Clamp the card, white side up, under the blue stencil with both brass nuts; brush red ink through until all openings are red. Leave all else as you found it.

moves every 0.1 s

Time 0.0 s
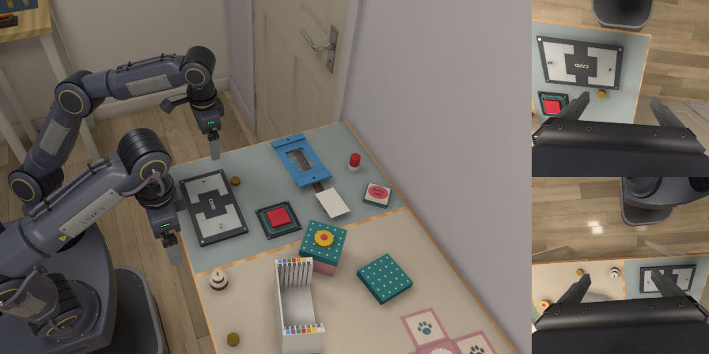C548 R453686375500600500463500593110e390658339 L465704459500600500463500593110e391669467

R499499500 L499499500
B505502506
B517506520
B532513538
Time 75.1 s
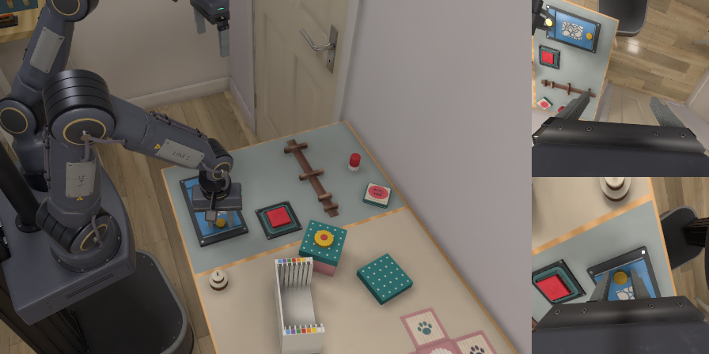C548 R474727411500600500401500485036e430609383 L469655497500600500447500585110e395620491

R499499500500444500500
R498500500500444500500
R499500500500444499500
R499499500500444499500
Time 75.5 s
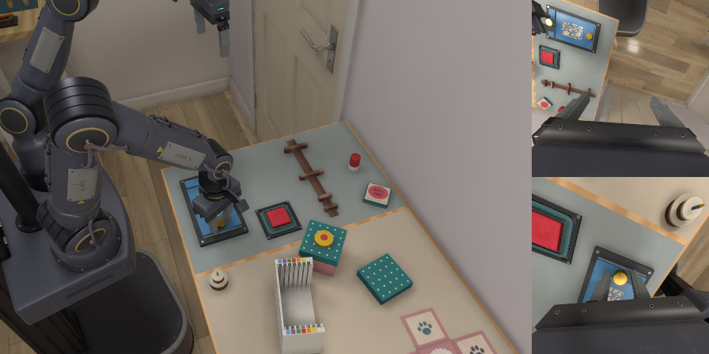C548 R474727411500600500441500419036e432610379 L469655497500600500447500585110e395620491

R499499500500447500500
R499499500500465500500
hold
R498499500500498500500
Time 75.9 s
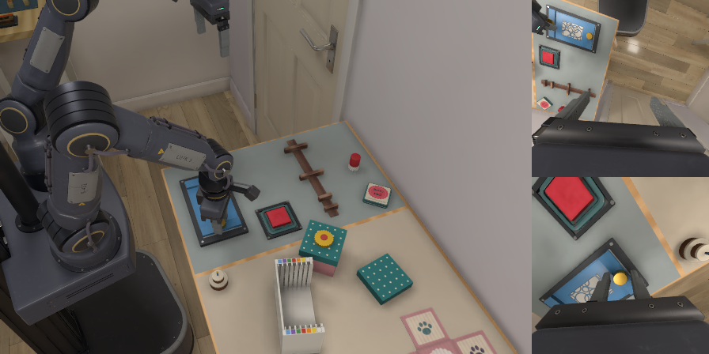C548 R474727411500600500478500402036e432610377 L469655497500600500447500585110e395620491

R498499500500500500464
hold
hold
hold
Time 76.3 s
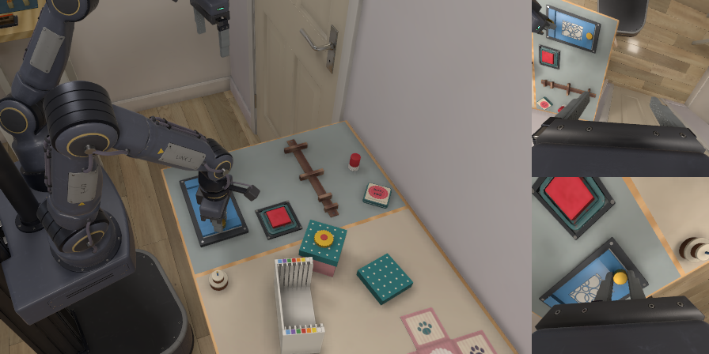C548 R473727411500600500478500402025e432610377 L469655497500600500447500585110e395620491

hold
hold
R499500500500504500500e500499505
R499500500500522500500
R499500500500542500500
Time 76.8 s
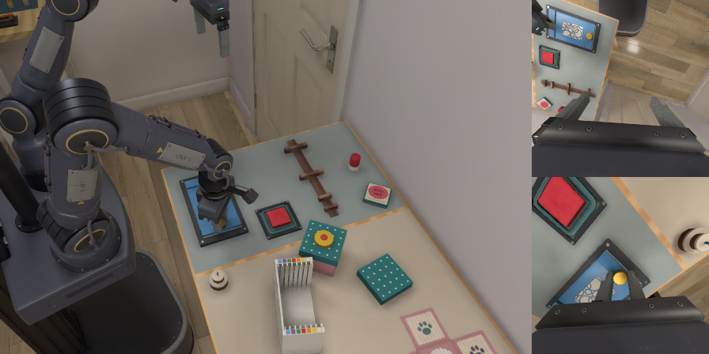C548 R473727411500600500460500409025e432610379 L469655497500600500447500585110e395620491

R499500500500554500500
R499500500500557500500
R499500500500557500500
R499500500500558500500
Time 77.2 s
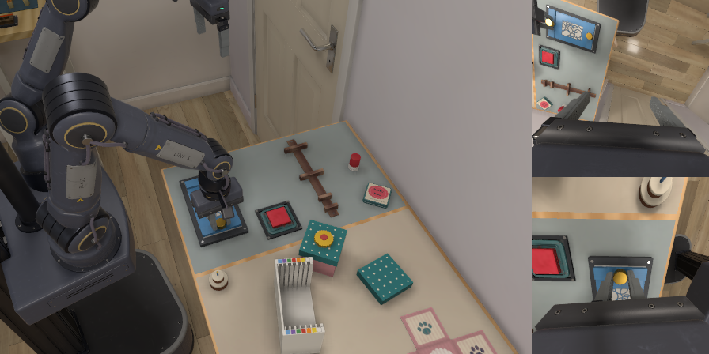C548 R473727411500600500407500464025e431609381 L469655497500600500447500585110e395620491

R499500500500557500500
R499500500500557500500e496498512
R499500500500557500500
R499500500501557500500
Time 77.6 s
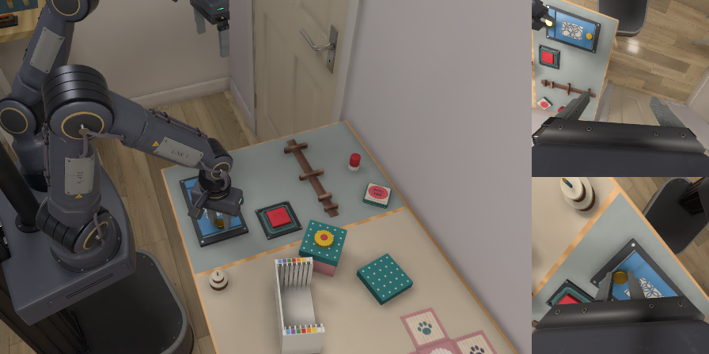C548 R474727411500600500409500542025e429609385 L469655497500600500447500584110e395621491

R499500500501557500500
R499500500500557500500
R499500500500557500500e495498518
R498500500500556500500
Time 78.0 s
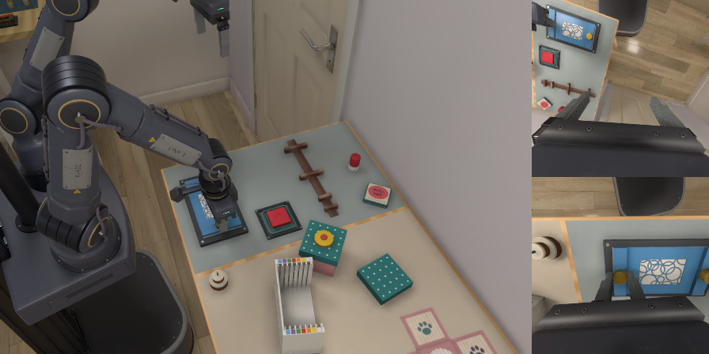C548 R474727411500600500467500594025e428608390 L469655497500600500447500585110e395621491

R498500500500557500500
R498500500500557500500
R498500500501556500500e494500525
R498500500501556500500
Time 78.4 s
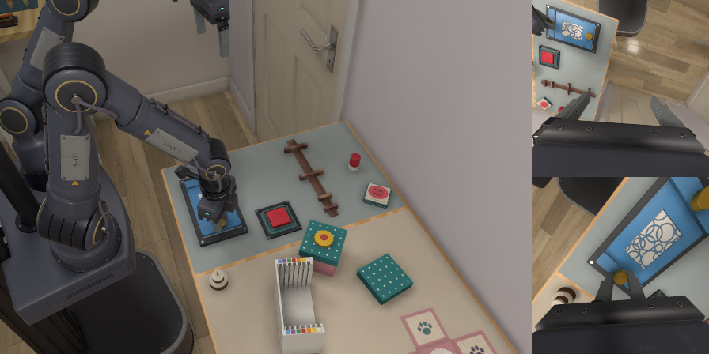C548 R474727411500600500545500589025e425608398 L469655497500600500447500585110e395620491

R498500500500557500500
R498500500500556500500
R498500500500557500500
R499500500500556500500
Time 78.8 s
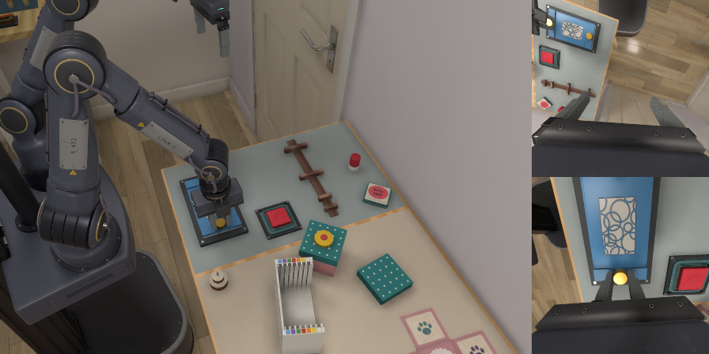C548 R474727411500600500596500529025e422609410 L469655497500600500447500585110e395620491

R499500500500557500500
R499500500500552500500
R499500500500535500500
hold
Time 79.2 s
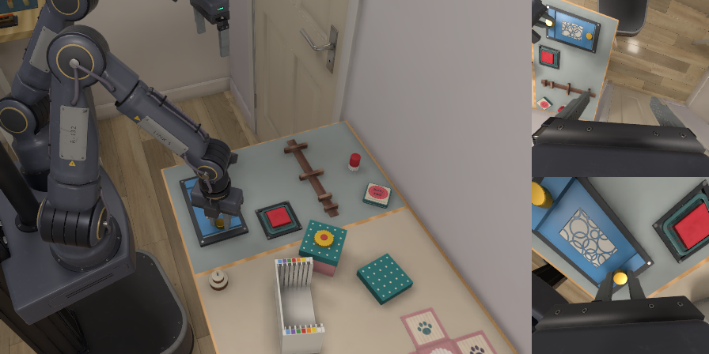C548 R473727411500600500595500470025e419612421 L469655497500600500447500585110e395620491

hold
hold
R499500500500522500500
R499500500500544500500
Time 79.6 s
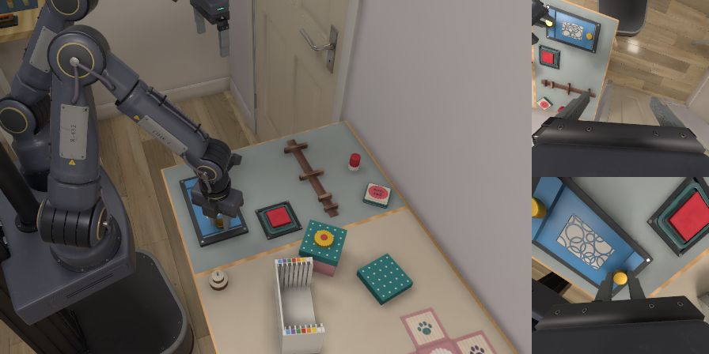C548 R473727411500600500588500452025e419613423 L469655497500600500447500585110e395620491

R499500500500557500500
R499500500500557500500
R499500500500557500500
R499500500500557500500
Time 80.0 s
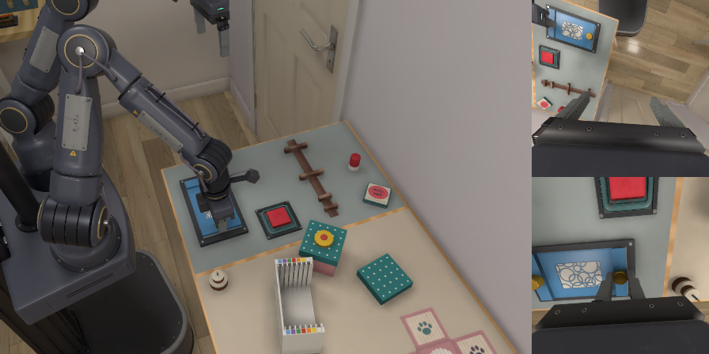C548 R473727411500600500527500404025e417621437 L469655497500600500447500585110e395620491

R499500500500556500500
R499500500500553500500
R499500500500535500500
R499500500500514500500
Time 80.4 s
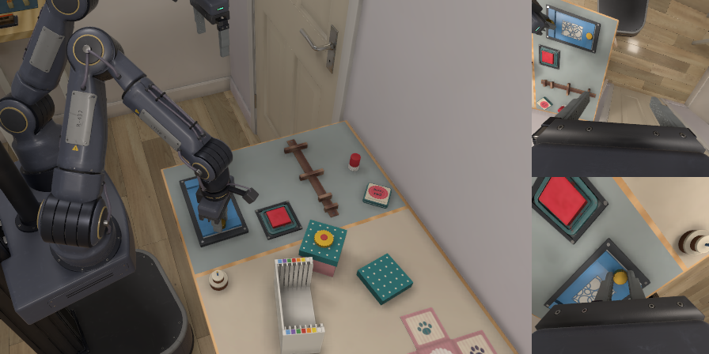C548 R473727411500600500468500405025e416629447 L469655497500600500447500585110e395620491

hold
hold
R499500500500500500511
hold
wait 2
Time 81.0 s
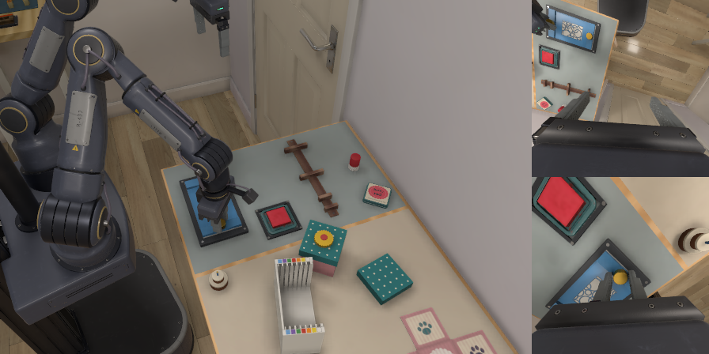C548 R473727411500600500467500406036e416630448 L469655497500600500447500585110e395620491

hold
hold
R499499499500496500500
R499499499500478500500
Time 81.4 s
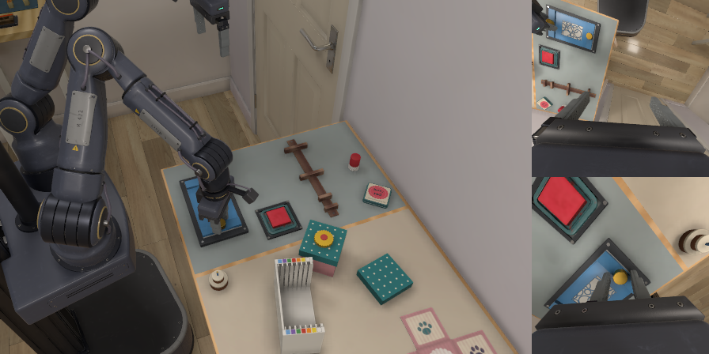C548 R473727411500600500471500404036e416629447 L469655497500600500447500585110e395620491

R499499500500457500500
R499499500500446500500
R499499500500443500500
R499499500500442500500
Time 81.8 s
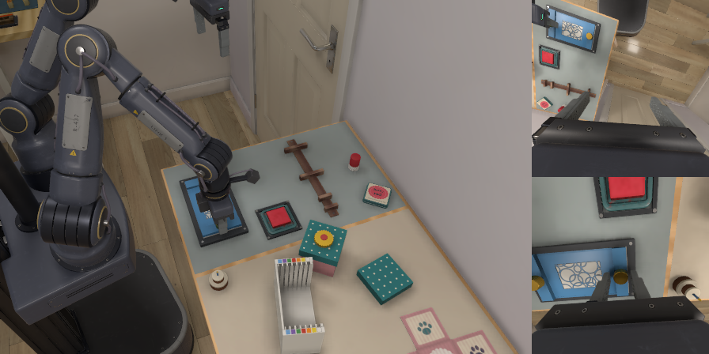C548 R473727411500600500544500410036e417621437 L469655497500600500447500585110e395620491

R500500500500443500500
R500500499500443500500
R499499499500444500500
R499499500500444500500
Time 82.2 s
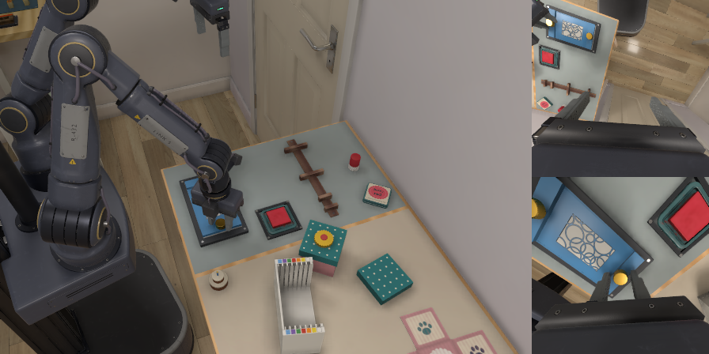C548 R473727411500600500595500470036e419613424 L469655497500600500447500585110e395620491

R499499500500445500500
R499499500500445500500
R499499499500445500500
R499499499500444500500
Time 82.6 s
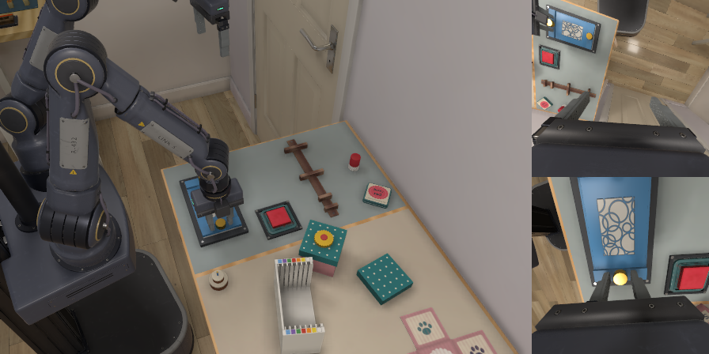C548 R473727411500600500588500547036e422609410 L469655497500600500447500585110e395620491

R499499500500443500500
R499499500500443500500
R499500500500443500500
R499500500500445500500
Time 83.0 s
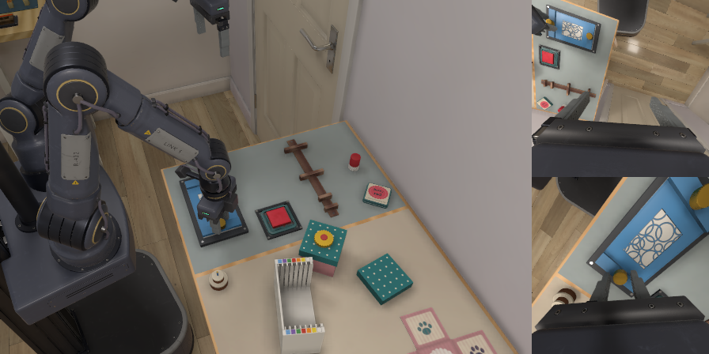C548 R474727411500600500527500596036e426608399 L469655497500600500447500585110e395620491

R499499500500443500500
R499499500500445500500
R498499500500445500500
R498499500500443500500
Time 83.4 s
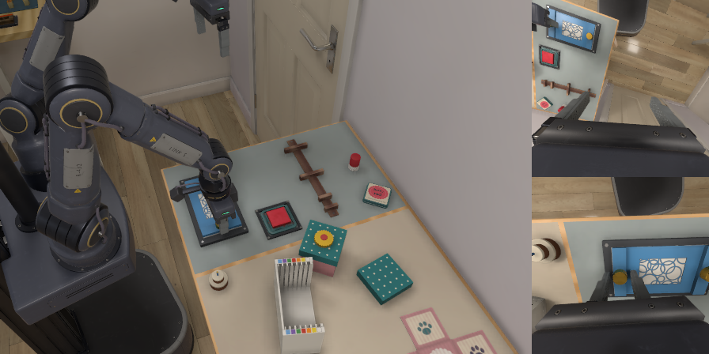C548 R473727411500600500451500587036e428608390 L469655497500600500447500585110e395620491

R499499499500443500500e503502489
R499499499500444500500
R499499500500443500500
R499499501500444499500
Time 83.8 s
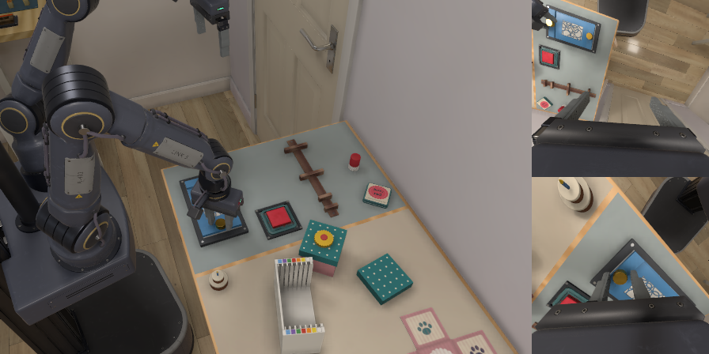C548 R473727411500600500403500525036e430609385 L469655497500600500447500585110e395621491

R499500500500443499500
R499500500500443500500
R499499500500444500500
R499499500500443500500
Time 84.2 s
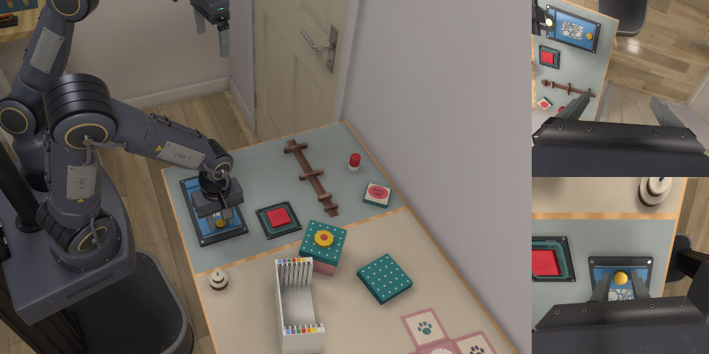C548 R474727411500600500414500448036e431610381 L469655497500600500447500585110e395621491

R499499500500444500500
R499499500500443500500
R499499500500447499500
R498499500500465499500
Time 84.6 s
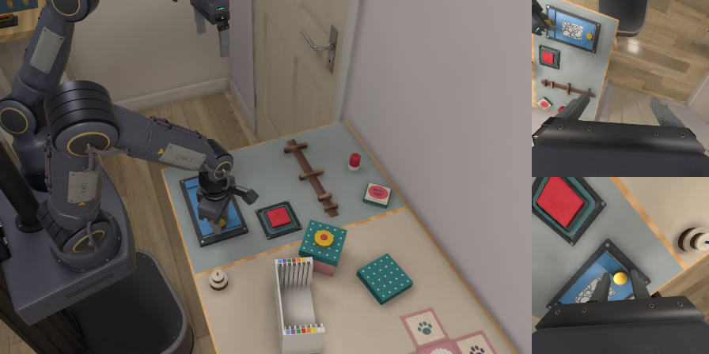C548 R473727411500600500473500404036e432610378 L469655497500600500447500585110e395621491

R499499500500486500500
hold
R499500500500500500464
hold
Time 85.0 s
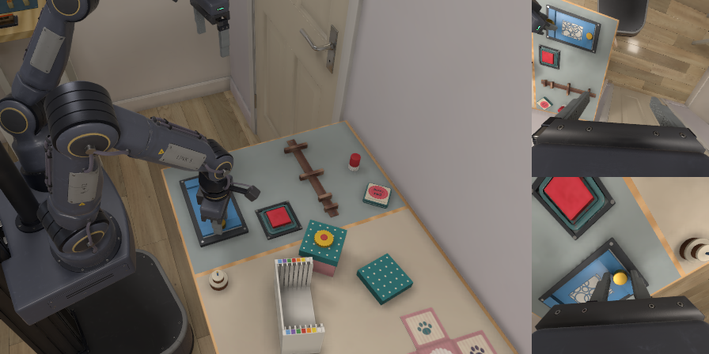C548 R473727411500600500479500402036e432611378 L469655497500600500447500585110e395621491

hold
hold
hold
R499499500
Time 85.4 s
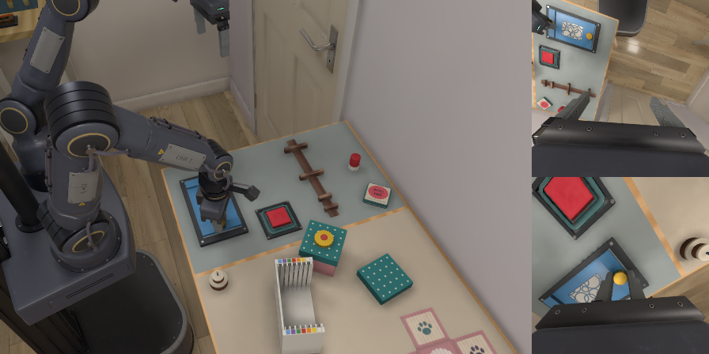C548 R473727411500600500478500402025e432611378 L469655497500600500447500585110e395621491

R499499500500504500500
R499499500500522500500
R499499500500543500500e498498509
R499499500500555500500
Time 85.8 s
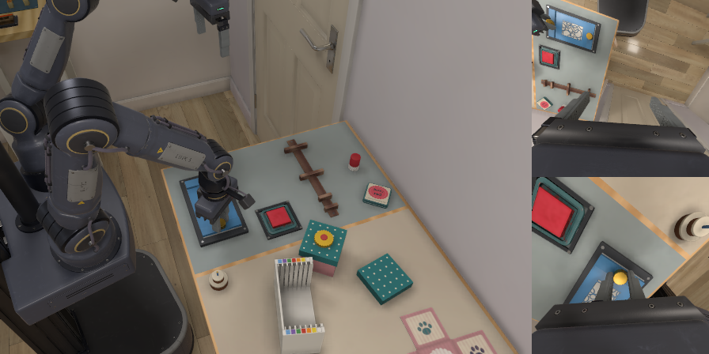C548 R473727411500600500443500418025e432610379 L469655497500600500447500585110e395621491

R499499500500557500500
R499499500500557500500
R499499500500556500500
R499499500500557500500
